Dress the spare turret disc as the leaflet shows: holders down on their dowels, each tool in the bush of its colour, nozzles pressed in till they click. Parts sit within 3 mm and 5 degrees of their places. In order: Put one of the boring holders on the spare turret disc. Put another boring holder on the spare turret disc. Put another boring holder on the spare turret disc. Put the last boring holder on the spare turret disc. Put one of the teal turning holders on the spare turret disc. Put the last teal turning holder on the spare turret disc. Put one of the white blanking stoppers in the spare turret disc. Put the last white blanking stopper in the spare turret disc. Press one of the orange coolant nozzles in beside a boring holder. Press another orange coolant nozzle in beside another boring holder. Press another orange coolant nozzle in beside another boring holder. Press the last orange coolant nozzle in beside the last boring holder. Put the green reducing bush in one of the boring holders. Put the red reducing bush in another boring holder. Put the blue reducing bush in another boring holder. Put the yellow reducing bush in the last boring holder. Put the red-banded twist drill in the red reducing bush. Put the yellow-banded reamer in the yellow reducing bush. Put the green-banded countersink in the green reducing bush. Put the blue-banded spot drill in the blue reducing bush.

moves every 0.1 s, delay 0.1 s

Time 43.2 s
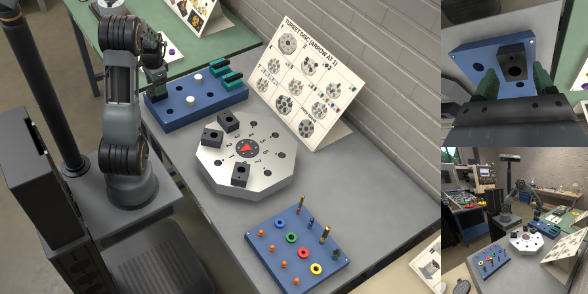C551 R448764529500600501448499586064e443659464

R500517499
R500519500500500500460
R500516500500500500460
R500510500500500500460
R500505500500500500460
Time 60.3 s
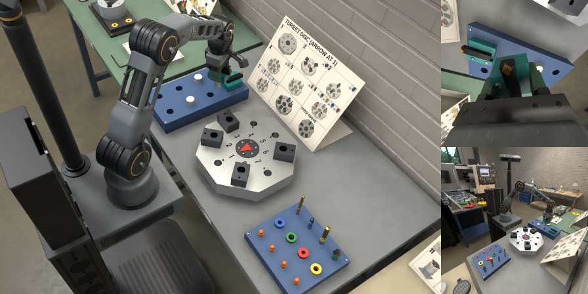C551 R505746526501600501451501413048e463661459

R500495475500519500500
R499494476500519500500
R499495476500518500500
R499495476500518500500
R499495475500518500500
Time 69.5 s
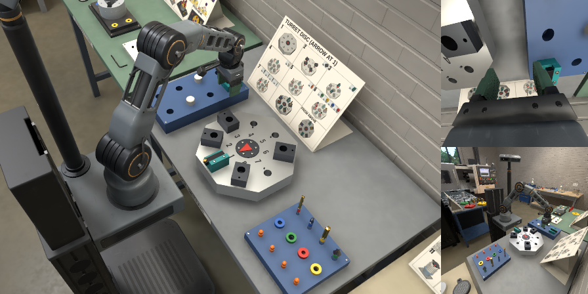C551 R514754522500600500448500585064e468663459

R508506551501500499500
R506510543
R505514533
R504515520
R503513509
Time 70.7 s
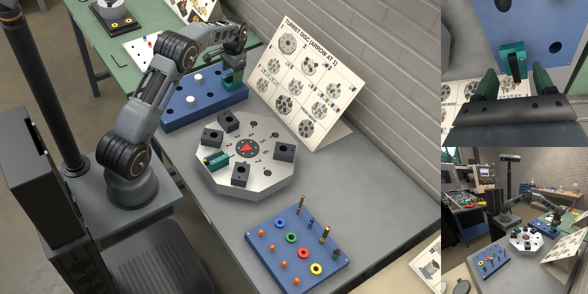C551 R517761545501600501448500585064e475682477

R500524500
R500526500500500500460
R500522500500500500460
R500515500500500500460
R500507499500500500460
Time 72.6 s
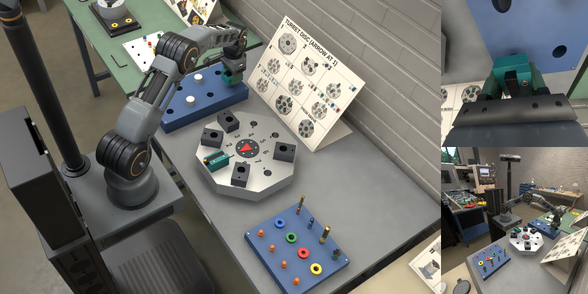C551 R517764545501600500448500585048e475683477

R516479471
R523485459
R526489454
R527491452
R526491452
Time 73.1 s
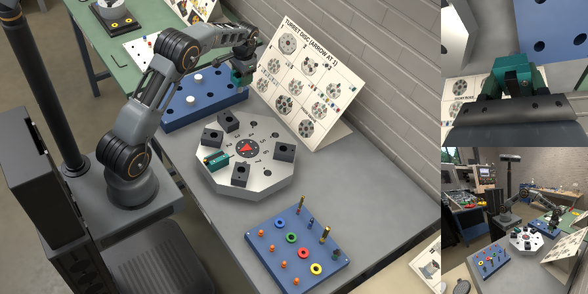C551 R527755529501600501448500585048e477674467

R526492452
R527492453
R527492453
R527492453
R526492453
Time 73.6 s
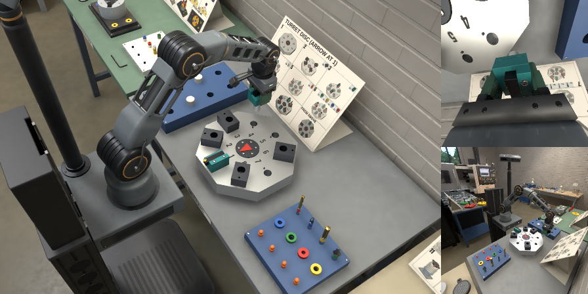C551 R541753504501600500448500585048e481667455

R525494455
R521498462
R517501471
R510504482
R505505491
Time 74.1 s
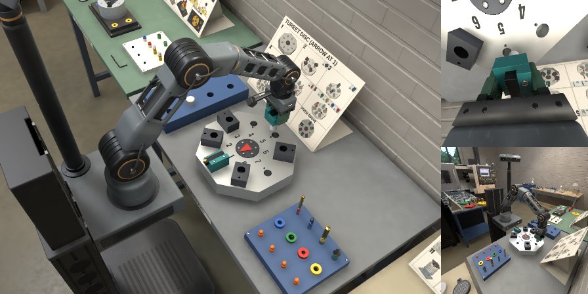C551 R554753482501600500448500585048e485667446

R501503497
hold
hold
hold
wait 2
R499498500
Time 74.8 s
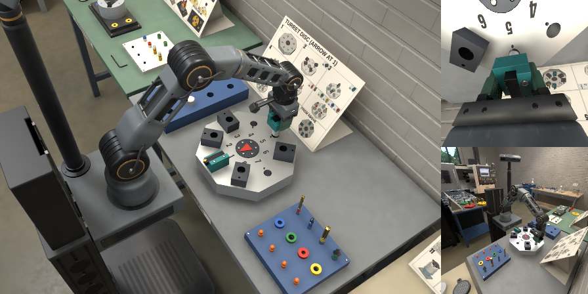C551 R555755480501600500448500585048e487667445

R499500500
R499501500
R499501500
R499502500
R500502500
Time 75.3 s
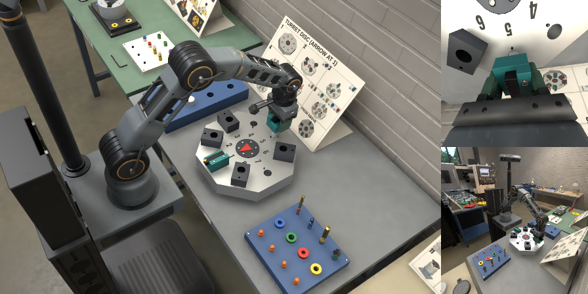C551 R555757480501600500448500585048e487668445

R500502499
R499502499
R499502500
R499502500
R500502500
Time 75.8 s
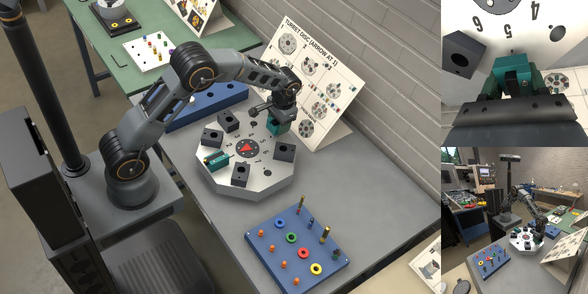C551 R555760480501600500448501585048e488669446

R500502500
R500501499
R499501499
R499502500
R500502500
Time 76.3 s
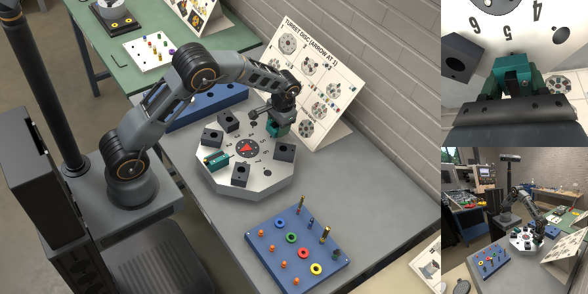C551 R555763480501600500448500585048e489670446

R500502500
R499502499
R499502500
R500501500
R500501500
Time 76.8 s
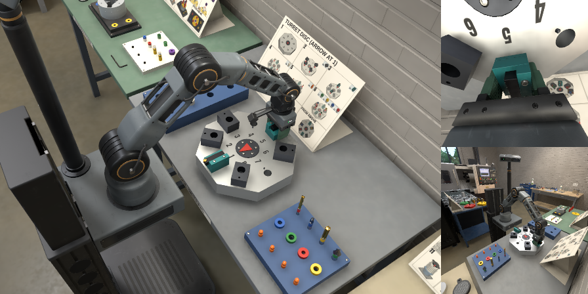C551 R555767480501600500448501585048e491672447

R500502500
R499502499
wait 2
R500498500
hold
R500501500500500500516
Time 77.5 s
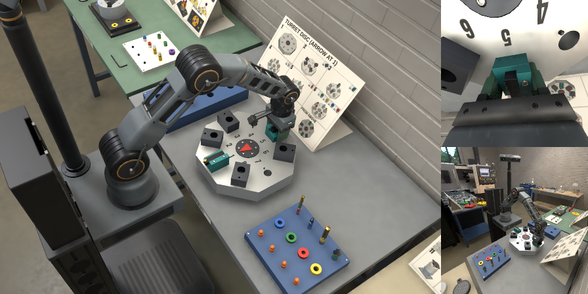C551 R555769480501600500448500585048e491672447

R500500500
hold
R499499500
hold
hold
hold
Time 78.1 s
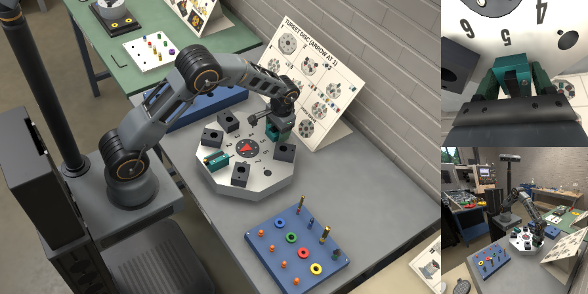C551 R555768480501600500448500585064e491672447

hold
hold
R500492500
R500483500
R500473500
R498468502500500500483
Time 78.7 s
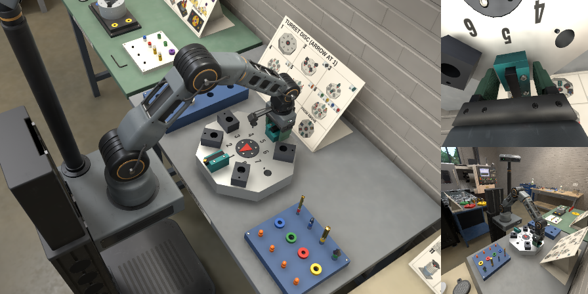C551 R555765480501600500448500585064e490671447

R489470512
R477477524
R467490534
R463499538
R462505540
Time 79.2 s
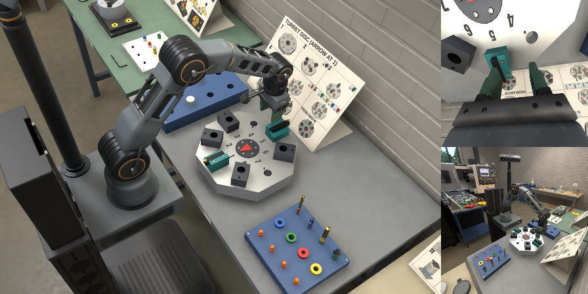C551 R546752489501600500448500585047e481665448

R461506540
R461506540
R461505540
R461506540
R461506540
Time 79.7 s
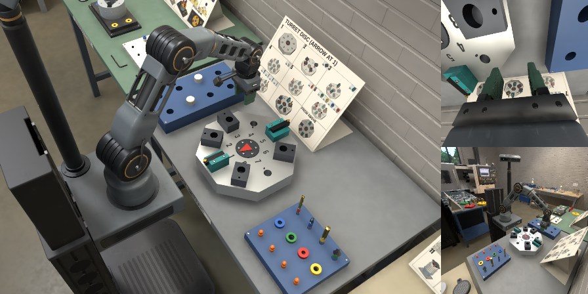C551 R525755511501600500448500585047e473664457

R462506540501501501500
R462505540
R461506540
R461506540500500500500
R462507539
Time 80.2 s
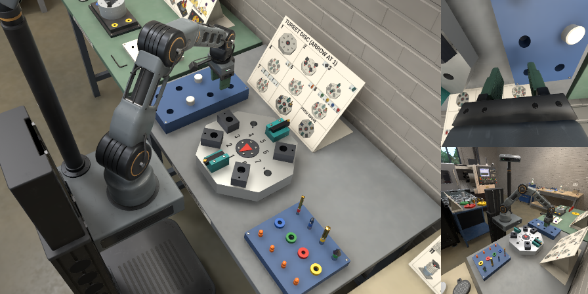C551 R502759535500600501449500586047e465669470

R464508537
R470511531
R477515524
R487515514
R494512506
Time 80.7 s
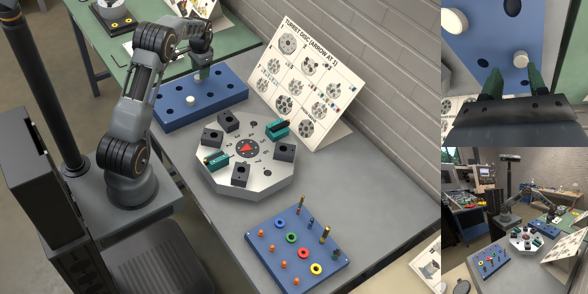C551 R486764550500600500449500586047e461676479

R499506502
hold
hold
R500500499
hold
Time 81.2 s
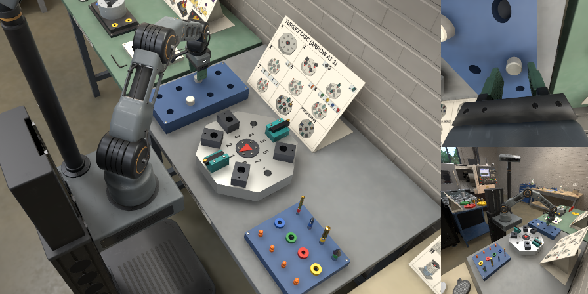C551 R485767552500600501449500586047e461678481

hold
hold
R500506500
R500512500500500500460
R500514500500500500460
R501510500500500500460
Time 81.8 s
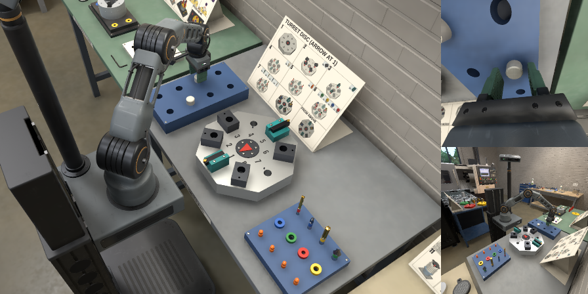C551 R485771552500600501449500586047e461679481

R500505499500500500460
R500502499500500500466
hold
R500501500
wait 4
R500494500
R500487500
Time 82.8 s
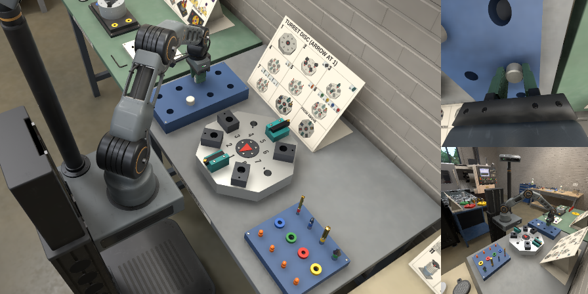C551 R485772552500600501449500586029e461680482

R500480500
R501477499
R507477492
R515479484
R523485473
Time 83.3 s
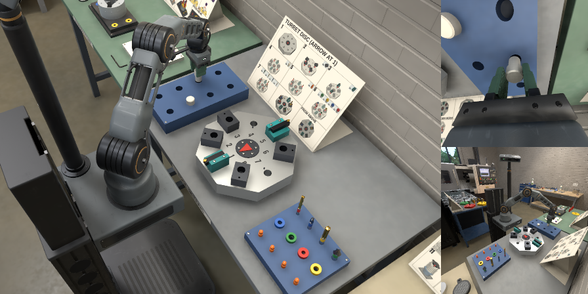C551 R487762550500600501449499586029e461674477

R529491465
R533494461
R534495460
R533496460
R533496461
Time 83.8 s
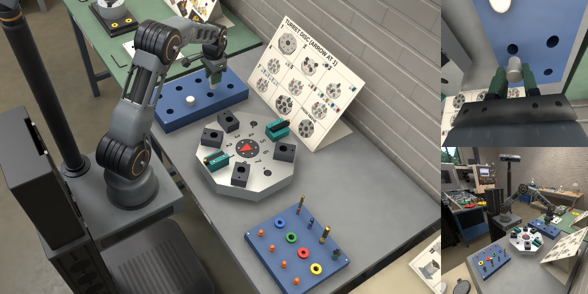C551 R501757533500600501449499586029e465667467

R534495461
R534495461
R533496460
R533496461
R532497462
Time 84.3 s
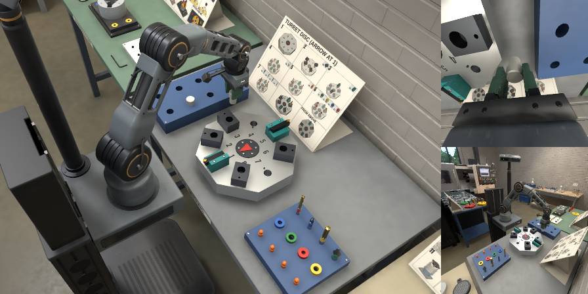C551 R520755511500600501449499586029e471662456

R531498464
R526502470
R520506477
R512508486
R505508493
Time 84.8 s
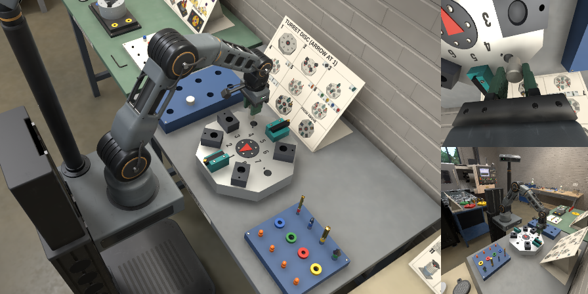C551 R534756494500600501449500586029e476662449

R501505498
hold
hold
R500500500
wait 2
R500501500
R500502500
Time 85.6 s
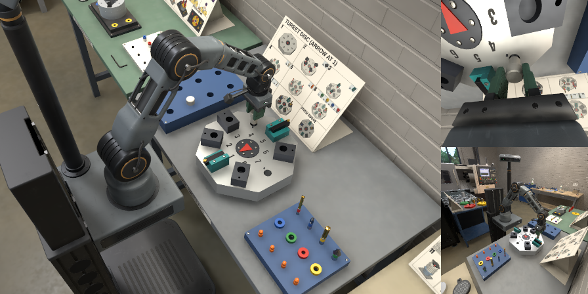C551 R536758492501600500449500586029e478663449

R500503500
R500504500
R500505500
R500506500
R500506500
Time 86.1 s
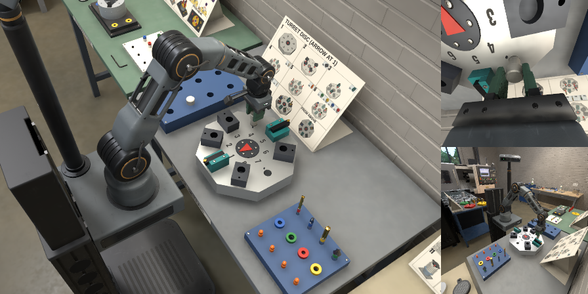C551 R536761492501600500449500586029e479664450

R500505500
R500505500
R500506500
R500506500
R500505500
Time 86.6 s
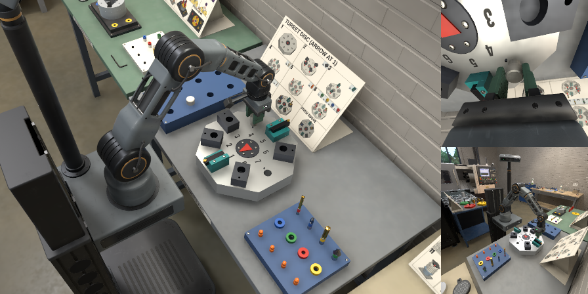C551 R536763492501600500449500586029e480665451

R500505500
R500506500
R500506500
R500506500
R500505500
